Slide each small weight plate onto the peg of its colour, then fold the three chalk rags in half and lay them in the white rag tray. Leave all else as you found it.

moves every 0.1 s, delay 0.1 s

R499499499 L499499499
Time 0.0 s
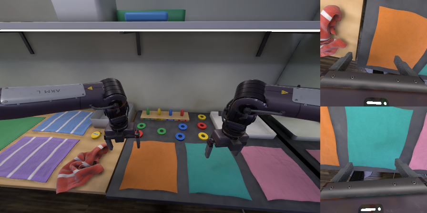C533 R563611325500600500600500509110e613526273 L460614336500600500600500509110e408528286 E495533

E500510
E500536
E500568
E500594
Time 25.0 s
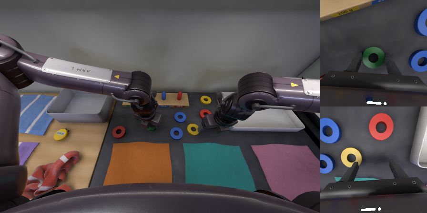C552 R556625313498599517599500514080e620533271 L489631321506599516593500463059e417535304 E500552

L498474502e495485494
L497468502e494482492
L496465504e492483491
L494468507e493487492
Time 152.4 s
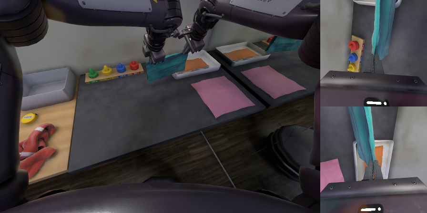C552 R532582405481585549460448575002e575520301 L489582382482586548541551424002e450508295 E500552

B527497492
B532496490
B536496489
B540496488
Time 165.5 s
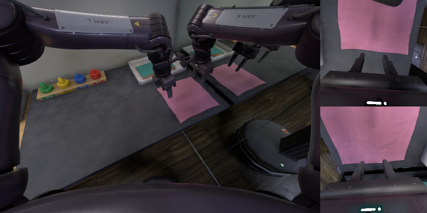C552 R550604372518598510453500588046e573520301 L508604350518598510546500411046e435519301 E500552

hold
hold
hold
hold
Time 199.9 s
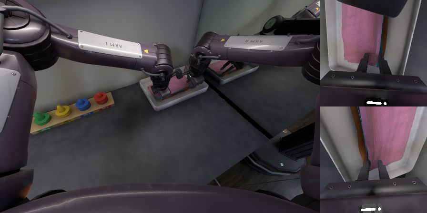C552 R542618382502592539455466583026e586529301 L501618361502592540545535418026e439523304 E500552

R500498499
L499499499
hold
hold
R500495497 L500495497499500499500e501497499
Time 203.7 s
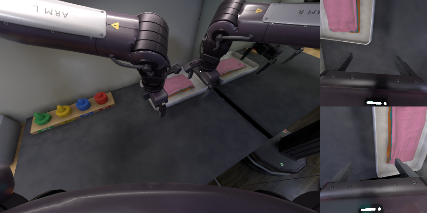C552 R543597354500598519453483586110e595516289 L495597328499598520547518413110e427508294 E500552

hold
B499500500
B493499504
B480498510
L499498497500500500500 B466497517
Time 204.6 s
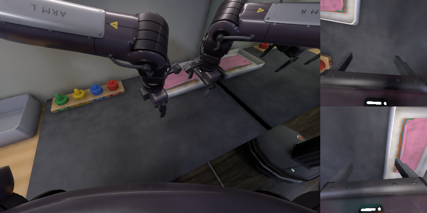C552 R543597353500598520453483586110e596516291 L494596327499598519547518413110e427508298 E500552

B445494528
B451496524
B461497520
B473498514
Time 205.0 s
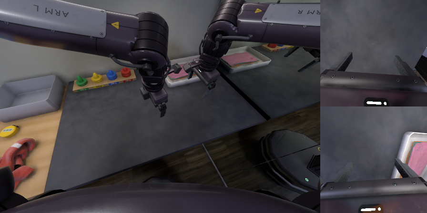C552 R543597354500598519453483586110e595517292 L494597328499598519547517413110e427508297 E500552

B486499507
hold
hold
hold
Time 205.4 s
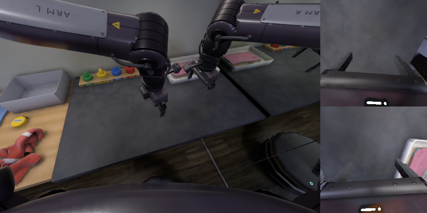C552 R543597355500598519453483587110e595517290 L494597329499598519547517413110e427508294 E500552

hold
hold
hold
hold
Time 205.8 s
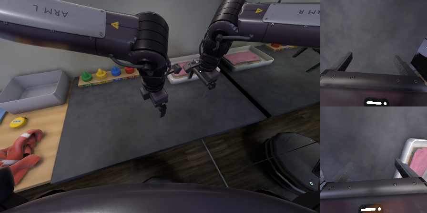C552 R543597354500598519453483587110e595516289 L494597328499598519547517413110e427508294 E500552

hold
hold
hold
hold
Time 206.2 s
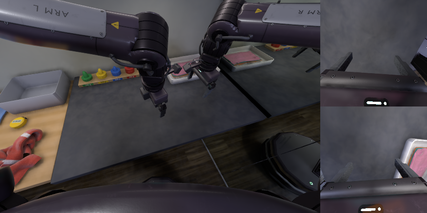C552 R543597354500598519453483587110e595516289 L494597328499598519547517413110e427508294 E500552

hold
hold
hold
hold
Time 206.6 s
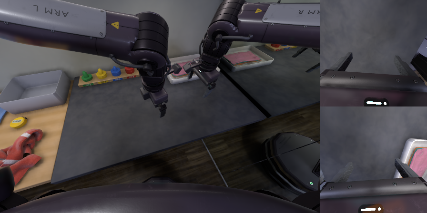C552 R543597354500598519453483587110e595516289 L494597328499598519547517413110e427508294 E500552

hold
hold
hold
hold
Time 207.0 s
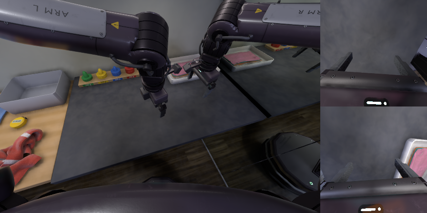C552 R543597354500598519453483587110e595516289 L494597328499598519547517413110e427508294 E500552

done
